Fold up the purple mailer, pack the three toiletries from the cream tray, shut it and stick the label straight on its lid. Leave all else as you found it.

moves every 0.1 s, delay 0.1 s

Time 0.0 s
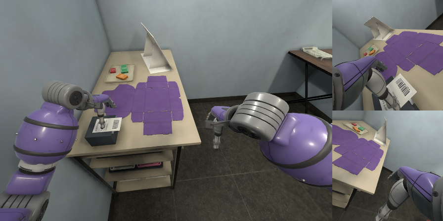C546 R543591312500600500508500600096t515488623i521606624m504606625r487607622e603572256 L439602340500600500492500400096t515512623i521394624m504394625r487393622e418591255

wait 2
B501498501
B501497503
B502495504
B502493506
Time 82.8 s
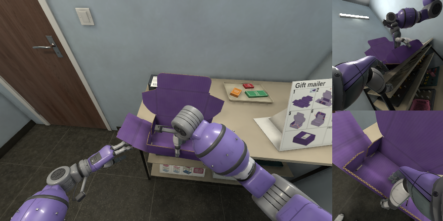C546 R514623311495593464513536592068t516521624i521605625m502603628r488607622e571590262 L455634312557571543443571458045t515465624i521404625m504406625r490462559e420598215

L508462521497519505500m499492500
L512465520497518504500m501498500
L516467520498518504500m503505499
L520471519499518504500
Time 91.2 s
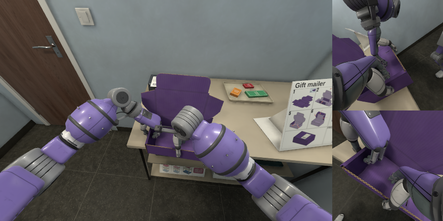C546 R514623311495593464512536593067t510521624i521605625m503602628r488607622e571591261 L487620327501600500400501509012t515473625i522448622m505446623r490462559e421582273

Lm500512493
hold
hold
Li499511494m503512493
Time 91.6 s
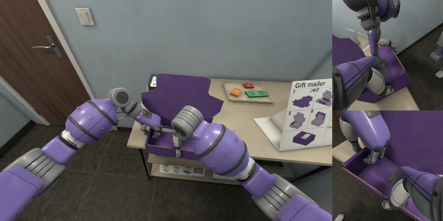C546 R514623311495593464512536593067t510521624i521605625m503602628r488607622e571591261 L487620327501600500400501510011t514473625i522448621m502446623r490462559e421582273

Lt500485497i499511494
Lt499485498i498510495m503509494
Lt502471492i497513492m504513491
hold
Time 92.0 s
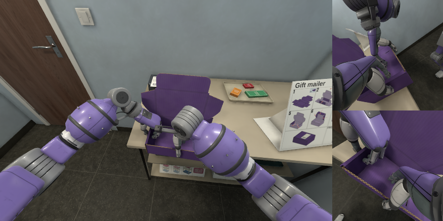C546 R514623311495593464512536593067t510521624i521605625m503602628r488607622e571591261 L487619327501600500400501510011t514473626i523449621m502446623r490462559e421581273

L497500502
Li502514492
Lm503510494
hold
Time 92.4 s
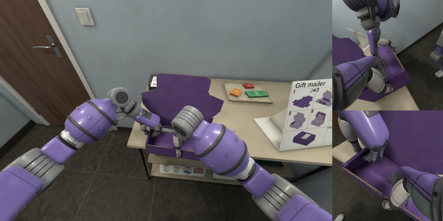C546 R514623311495593464512536593067t510521624i521605625m503602628r488607622e571590261 L486620327500600500400500510004t514469626i518450619m502449621r490462559e421581273

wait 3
L500506502
L500511502
Rt503501500 L499516501
Rt505501500 L499521501
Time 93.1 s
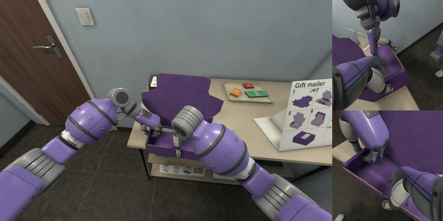C546 R514623311495593465512536593067t510522624i521605625m503603628r488607622e571591262 L486620327501600500400501510004t514469626i519451619m502449621r490462559e421582274

Rt507500501 L499520501
Rt507500500 Lt504474492
Rt506500500 Lr500501500
Rt503500500 Lt503474492
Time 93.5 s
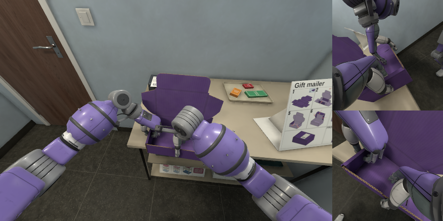C546 R514623311495593465512536593068t518521624i521605625m503603628r488607622e571591262 L487622328501600501400501509004t514471626i519453617m502451619r490462558e422582273

Rt498501500
Rt496501500 Lr500501501
Rt496501500 Lt502473492
Rt495501499 Lt498497498i499489505m498490503
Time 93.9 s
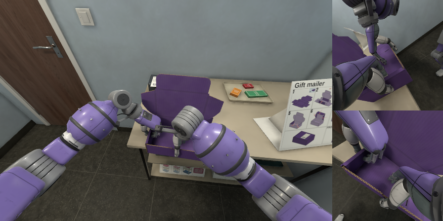C546 R514623311495593465512536593067t517522624i521605625m503603628r488607622e571591262 L487622328500600501400500510004t514471626i519453617m503451619r490463558e422582273

Rt494502499 Lt499514498i498489503m499491501r501500502
Rt494502499 Lt500511497i497490502m499492499
Lt502512497i497491501m498491500r500501505
Lt501508499i499489502m497489502r499501508
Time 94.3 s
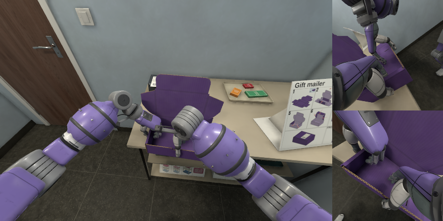C546 R514623311495593465512536593066t512522623i521605625m503603628r488607622e571591262 L487623327500600502400500510022t513480624i517443620m502443620r491462556e422582273

Rt501501500 Lt500503501i500489502m497489503r499501509
Lt499500502i500491501r499500509
Lt499498501m499498501r499500509
L497512500
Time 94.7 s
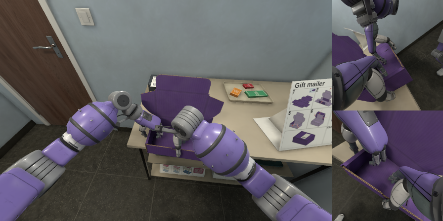C546 R514623311495593465512536593067t511522623i521605625m503603628r488607622e571591262 L487623328501600503400501510040t514486624i516430622m498431622r490463558e422582273

Lt500499500r500500508
Lr501500508
Lr502500507
hold
L498509500r501501506
L498494500
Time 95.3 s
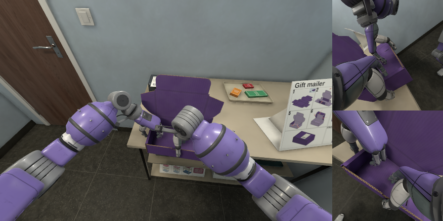C546 R514623311495593464512536593067t512522623i521605625m503603628r488607622e571591262 L486622328501600503400501509040t514484624i516428622m498431623r491463559e421582273

L498478502497500501500r499501504
L500466509499502503500t500498500i501500500m501500501r498500498
L498466512501504504500t501494500i503500502m503499502r499499496
L487478506499504501500t501492500i504501502m504499502r500499496
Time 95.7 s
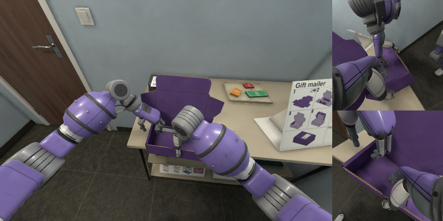C546 R514623311495593464512536593067t511522623i521605625m503602628r488607622e571591261 L486611329498600502401498511039t514483624i516428623m498430623r490463562e421579276

L477489499497504497500t501493500i503501502m504499501
L483496498t500495500i502501501m503499501
L494500499t500497500
hold
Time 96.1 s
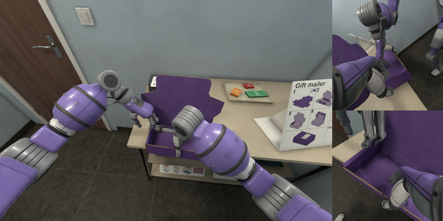C546 R514623311495593464512536592067t511522623i521605625m503602628r488607622e571590261 L479607329500600500401500516031t515475624i520429625m503429625r490463559e419575277

hold
L500501501
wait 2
L500502502
hold
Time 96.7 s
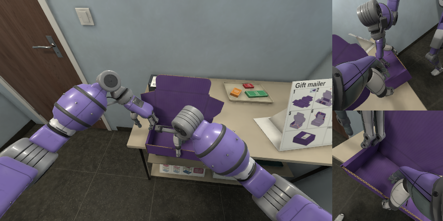C546 R514623311495593464512536593067t512522623i521605625m503602628r488607622e571590261 L479607329500600500401500516031t515474624i521429625m504429625r490463559e418575277

L500501501
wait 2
L500506501
L500515500
L499519500
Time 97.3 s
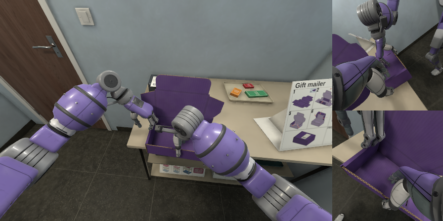C546 R514623311495593464512536593067t512522623i521605625m503602628r488607622e571590261 L479608330500600500401500516031t515474624i521429625m504429625r490463559e418576277

L498517501
L497517501m501499501
Rt503500500 Li500499502m501497502
R500505499494501500500t505500500 Li500500502m501496503
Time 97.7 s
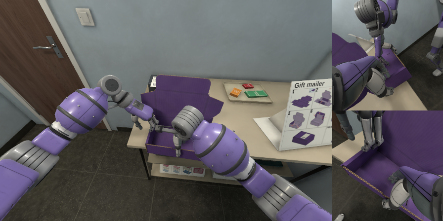C546 R514623311495593464512536593066t512523623i521605625m503603628r488607622e571591262 L479611330502600500401502516029t515474624i521430624m504430624r490463559e419577277

R499497501494502500500t506500500 Li500501502m500495503
R499492499495502501500t502500500 Li500500502m500493503
R498490496t499500500 Li499498502m499491503
R498483494502501500500t497500500 Li498496501m498490503
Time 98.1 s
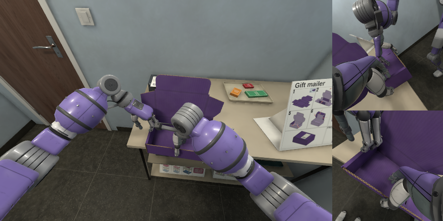C546 R514621310494592461514539591066t517523623i521605625m502603629r488607622e570590263 L479610330503600500401503516029t515474624i522431625m505430625r490463559e419577276

R498471495509501498500 Li498495501m498490502
R504469496514500497500 Li498494500
R513476497515500497500 Li498494499m499492501
R520482496514500498500 Lm500495501
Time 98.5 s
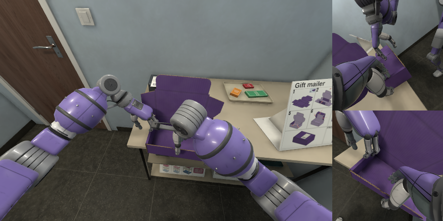C546 R514610308496596473515528595066t514523623i521605625m502603629r488607622e571589263 L479610330503600500401503516032t515474624i521428626m503427626r490463559e419577276

R523485495514499498500e528495490 Li499496500m501497502
R518490496510499498500 Li500498502m501501503
R508496499504500499500 Li501503502m501504502
R501500501 L497515500i501504501m501506502
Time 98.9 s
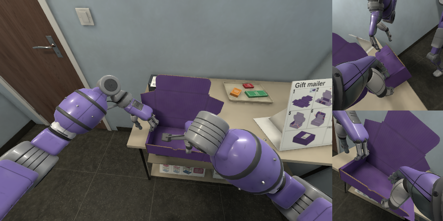C546 R522603306498600493515508599066t514523623i521605625m502603629r488607622e581588259 L479611330503600500401503516032t515474624i520426625m504428623r490463559e418577276

L496514500499499503500m500504502
Lm499495504
Li500499500m498485506
Lm498486506
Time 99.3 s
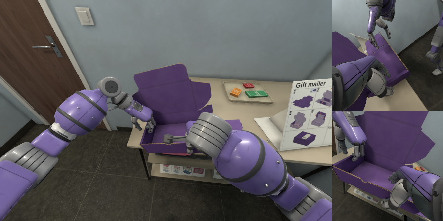C546 R523603306499600493515507599066t514523623i521605625m502603629r488607622e582588259 L479613330502600500401502515021t515474624i521429626m505446618r490463559e418577275

Lm498486506
Lm498486506
Lm499486506
Lm500486506
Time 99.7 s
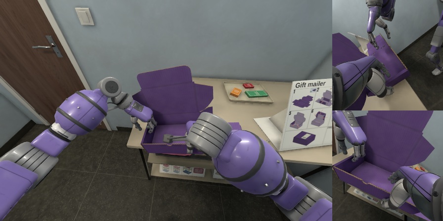C546 R523603306499600493515507599066t514523623i521605625m502603629r488607622e582588259 L479612330501600500401501515024t515474624i521429626m504442617r490463559e418577275

Lm500486506
Lm501486505
Lm501486505
Lm500486505
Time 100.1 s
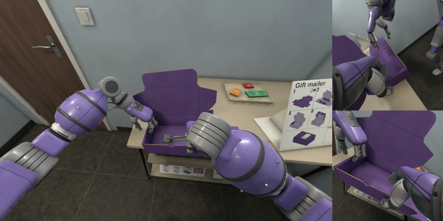C546 R523603306499600493515507599066t514523623i521605625m502603629r488607622e582588259 L479612330502600500401501515027t515474624i521428626m505435617r490463559e418577275

Li500501499m499490505
Li500503499m498494504
Li500505498m498499504
Li500506498m498502503
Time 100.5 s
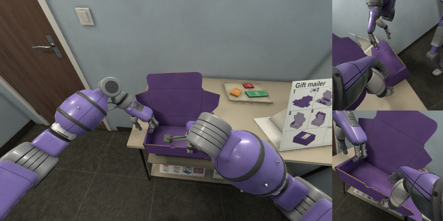C546 R523603306499600493515507599066t514523623i521605625m502603629r488607622e582588259 L479612330502600500401502515029t515474624i521427625m504433617r490463559e418577275

Lm499504503
Li500501501m500502503
Li500497502m501497504
Lm501488506
